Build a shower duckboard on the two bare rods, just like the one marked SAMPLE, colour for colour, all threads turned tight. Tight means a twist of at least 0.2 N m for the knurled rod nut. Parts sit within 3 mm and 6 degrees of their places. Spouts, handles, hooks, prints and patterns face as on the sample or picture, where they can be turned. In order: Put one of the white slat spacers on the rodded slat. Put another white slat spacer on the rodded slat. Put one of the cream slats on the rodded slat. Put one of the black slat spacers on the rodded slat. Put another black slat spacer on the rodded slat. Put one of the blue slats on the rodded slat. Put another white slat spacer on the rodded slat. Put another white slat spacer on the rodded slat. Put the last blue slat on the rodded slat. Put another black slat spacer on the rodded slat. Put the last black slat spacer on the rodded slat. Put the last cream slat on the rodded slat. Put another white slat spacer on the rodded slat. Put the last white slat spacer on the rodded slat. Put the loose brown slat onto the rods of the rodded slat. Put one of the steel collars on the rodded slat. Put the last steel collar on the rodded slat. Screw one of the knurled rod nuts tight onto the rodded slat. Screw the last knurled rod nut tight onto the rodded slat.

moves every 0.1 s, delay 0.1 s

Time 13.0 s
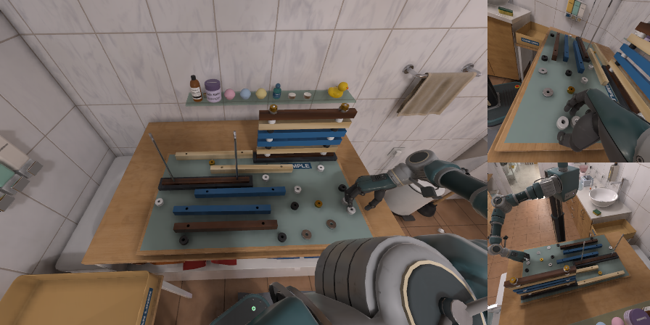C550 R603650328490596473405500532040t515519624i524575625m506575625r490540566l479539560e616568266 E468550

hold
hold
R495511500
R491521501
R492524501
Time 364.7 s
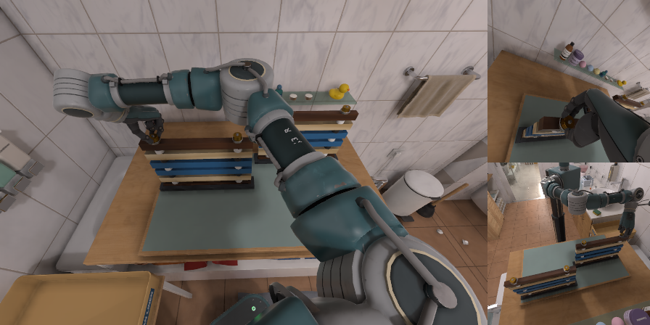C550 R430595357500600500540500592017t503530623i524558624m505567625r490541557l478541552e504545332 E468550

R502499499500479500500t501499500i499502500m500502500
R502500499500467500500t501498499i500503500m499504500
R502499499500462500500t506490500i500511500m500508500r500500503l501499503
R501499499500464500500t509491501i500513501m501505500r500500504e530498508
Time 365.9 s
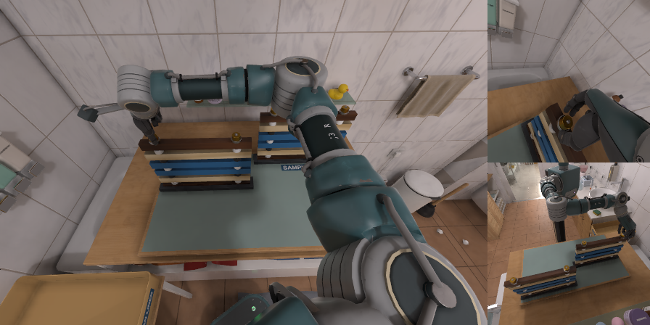C550 R430595356500600500443500582035t515522624i524572626m506572625r490540565l478539558e527547338 E468550

hold
Rt500501500i500498500m501499500
Rt500505500i500495500m501495500
Rt500505500i500495500
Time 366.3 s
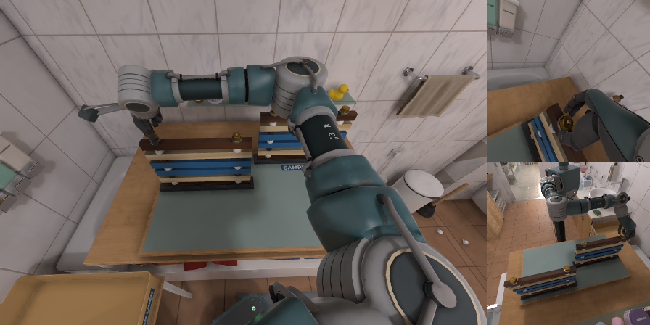C550 R430595357500600500443500582032t515523624i524569626m507571625r490540566l479539559e528547338 E468550

Rt500505500i500494500m500495500
Rt500505500i500494500m500495500
Rt500505500i500494500m500495500
Rt500499500i500494500m499500500
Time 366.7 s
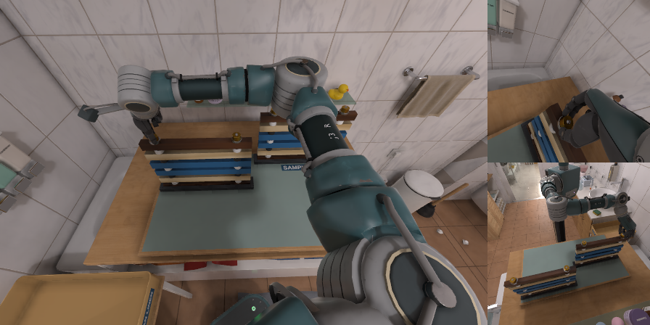C550 R430595357500600500443500582021t515528625i524562626m507566626r490540566l479539560e528547338 E468550

Rt500504499i500498499m499497499
Rt502520494i498492497m499490496r500500498l500500498
Rt503531489i497488495m500485494r500500497
Rt503529489l501500497
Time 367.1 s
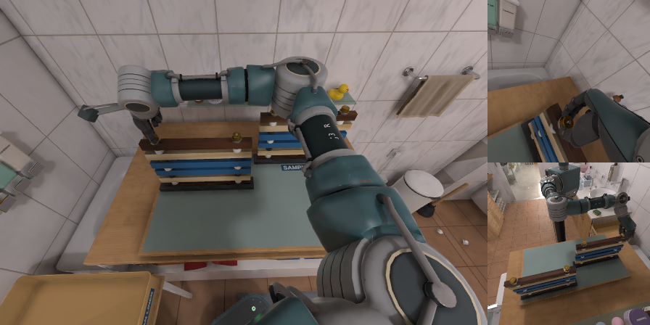C550 R430595356500600500443500582017t516530624i523560625m506565625r490540564l479539558e528547338 E468550

R500499498500514500500i498487495m500484493r500500497e487494498
R500499498499534500500t500526489r500500497l501500498
R500499498500548499500t500528488i498486494m499482492r500500497l500500498
R501499499500552499500t502531486i497485494m498479491r500500497l500500498
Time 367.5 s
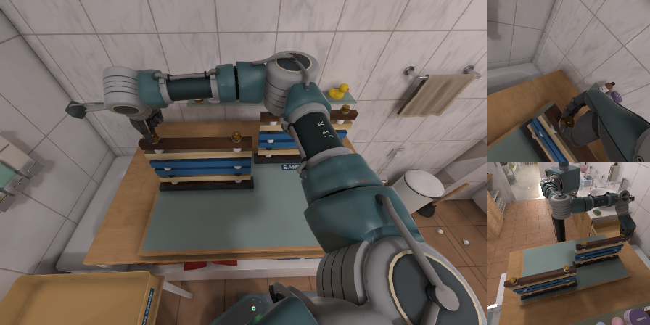C550 R430594356500600500478500598013t513533623i524557624m507566626r490540561l479539555e519544336 E468550

R502499499500539500500t507535483i497486494m498476489l500500498
R504500499500519500500t510535483i498491497m498475488r500501497l500501498
R505500499t513537482i500498500m498471486l500501498
Ri500501501
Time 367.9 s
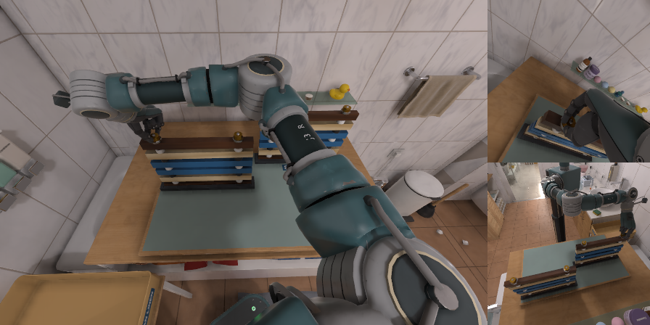C550 R430594356499600500511500599008t510534623i522547621m501568626r491541558l479540552e511544334 E468550

Rt512536483m504472486r499501499
Rt505517494i499499500m498484494
Rt499499500m494498499r500500501l500500501
Rt499498500i500500499m495500500r501499501
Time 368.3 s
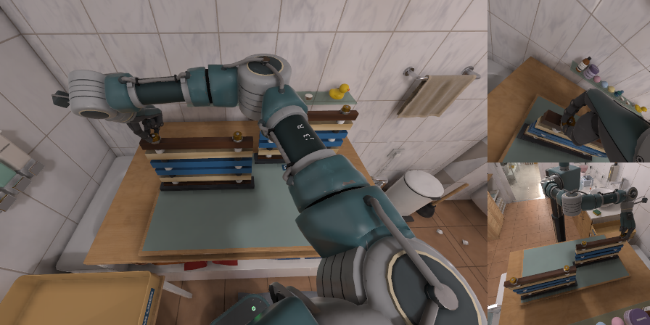C550 R430594356499600500512500599010t509534623i522548622m504569627r490542557l479540552e511544334 E468550

Rt500498500i500502500
Rt501498500i500503500m498501500
Rt501497499i500504500m498503499
Rt502491501i501518503m501508499r500499502l500499502
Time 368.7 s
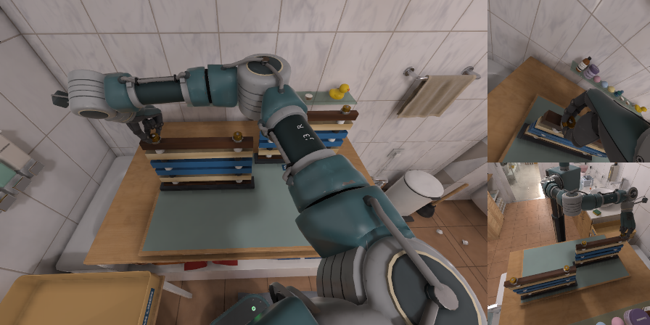C550 R430594356500600500512500599015t510530623i522550621m501572627r491541558l479540553e511544334 E468550

Rt504486501i501524504m503513498r499500504l501498503
R506500501500501499500i501530503m503512498r499500503l500499505
Rt503494500i500529501m505506497r500500502l500500504
Ri499525500m504499498r500500502
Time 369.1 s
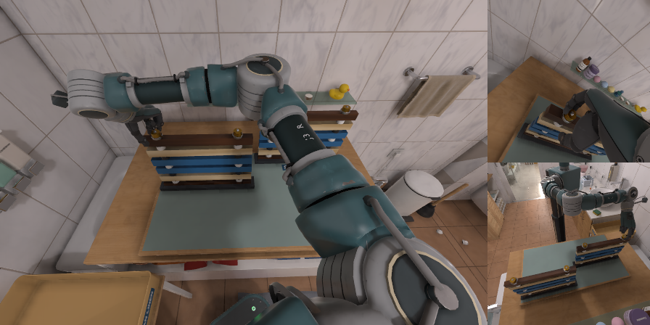C550 R430594356500600500511500599049t514518624i525571623m504592625r490540562l478539558e511544334 E468550

Ri497523500m504493499r500500502l501500502
Rm503489500r500500502
Ri496521500m502486500r500500502l500500501
R507492504i496521500m501484499r500500502e501494500
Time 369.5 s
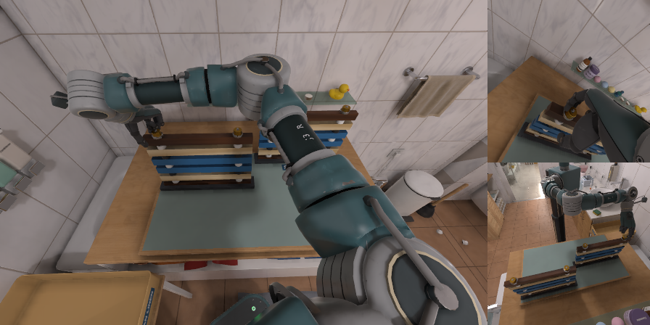C550 R430594356500600500511500599052t515517624i525575624m508594625r490540564l479539560e511544335 E468550

R507477504i495521500m500482499e502487499
R507465500500499500500i495521500m499480498e505482499
R503465489500491500500i499496501m499494500e507483499
R500473482500485500500i501485501m499502501
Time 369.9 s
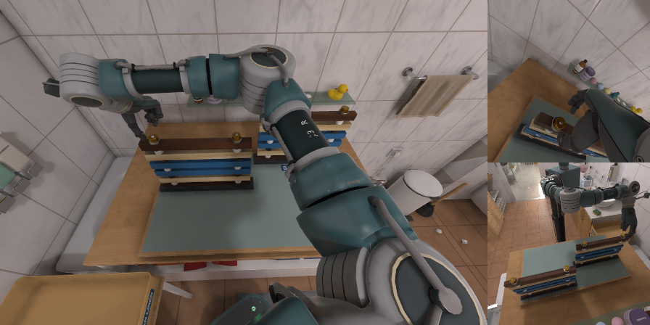C550 R431584355500600500507500600052t515517624i521594625m507575623r490540566l478539560e512539334 E468550

R498484478500482500500i501484501m499503502
R498491478500481500500i501490500m499500501
R499493479500480500500i502496500
R500494479500481500500
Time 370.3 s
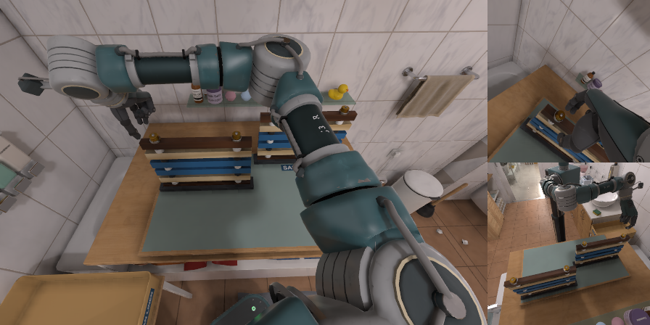C550 R430579347500600500480500598045t515517624i523577625m506577625r490540566l478539560e517537335 E468550

R501495480500483500500
R500496485500488500500
R500498492500494500500
R499500497
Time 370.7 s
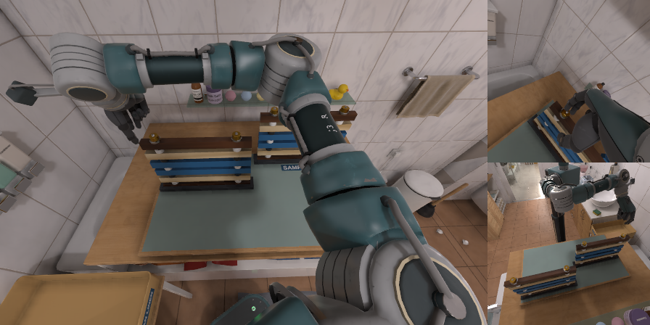C550 R431578342500600500463500593045t515517624i524577625m506577625r490540566l478539560e521537336 E468550

hold
hold
hold
hold
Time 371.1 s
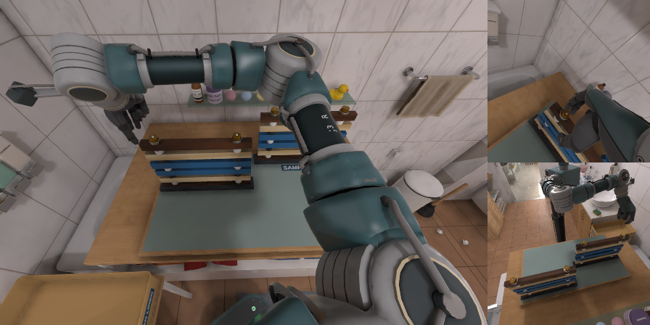C550 R431578342500600500463500593045t515517624i524577625m506577625r490540566l478539560e521537336 E468550

hold
hold
hold
hold
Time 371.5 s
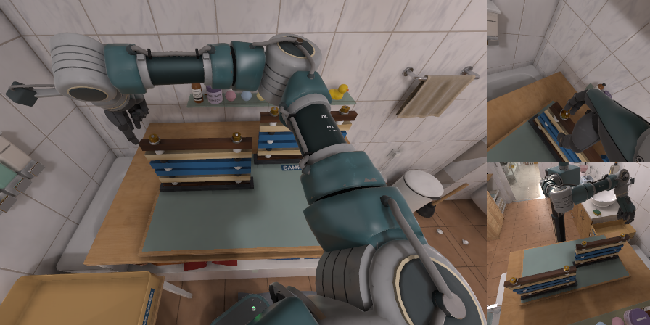C550 R431578342500600500463500593045t515517624i524577625m506577625r490540566l478539560e521537336 E468550

hold
hold
hold
hold
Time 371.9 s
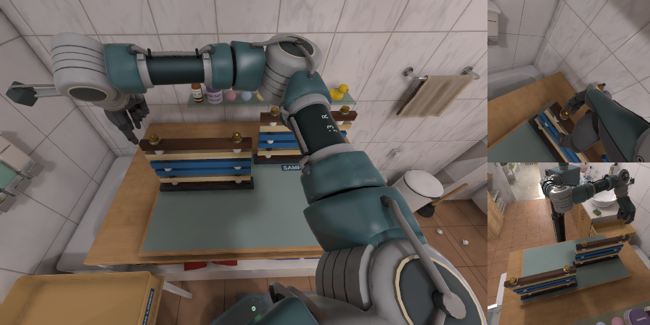C550 R431578342500600500463500593045t515517624i524577625m506577625r490540566l478539560e521537336 E468550

hold
hold
hold
hold
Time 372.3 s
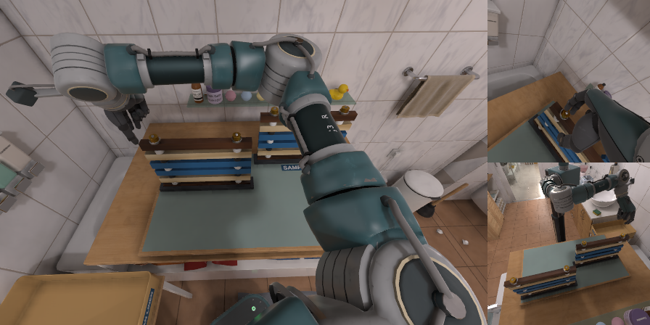C550 R431578342500600500463500593045t515517624i524577625m506577625r490540566l478539560e521537336 E468550

done
